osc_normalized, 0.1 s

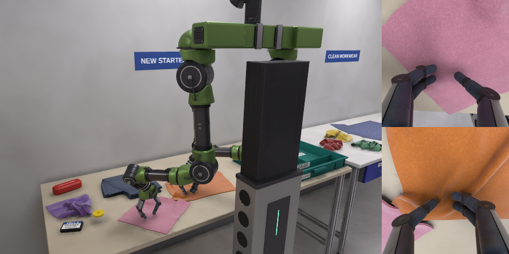R 400 65 29, 0 0 -100, 0 -100 0, 27, tips 0 -24 145, 12 19 146, -12 21 147. L 304 346 33, 0 1 -100, -3 -100 -1, 33, tips 0 26 145, 12 -25 146, -12 -25 147. Base. Camera -817 774 815, 83 -49 -28, -51 -86 0

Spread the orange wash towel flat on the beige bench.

[-0.013, 0.007, 0.026, 0.000, 0.000, 0.021, 0.35, 0.000, -0.019, 0.000, 0.000, 0.022, 0.001, 0.000, 0.020, -0.001, 0.026, -0.076, 0.029, -0.002, -0.003, 0.022, 0.23, 0.000, 0.020, -0.001, 0.000, -0.018, -0.001, 0.000, -0.018, -0.001, 0.000, 0.000, 0.000]
